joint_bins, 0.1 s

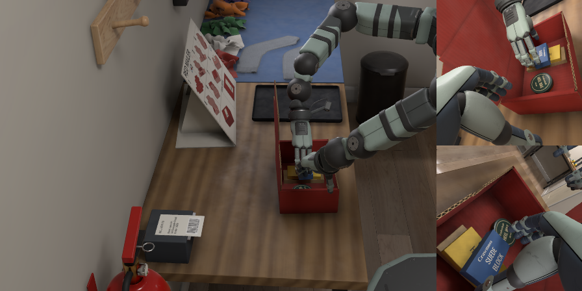R joints 94 26 71 90 38 -17 -110, 483 -12 70, 1 -1 -100, 0 100 -1, 80, tips 12 -7 104, 18 86 105, 3 87 105, -10 87 102. L joints 138 39 11 112 -7 -21 -70, 465 181 149, -10 -16 -98, -57 82 -7, 69, tips 13 2 105, 17 -80 106, 3 -80 105, -10 -81 102. Torso joints 713. Base. Camera 634 1405 1105, 5 -82 -57, -100 -3 -5

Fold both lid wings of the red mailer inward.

132 132 130 131 130 125 134 254 128 128 128 128 128 128 128 128 128 128 128 128 128 128 128 128 128 128 128 220 128 128 128 128 128 128 128 128 128 128 128 128 128 128 128 128
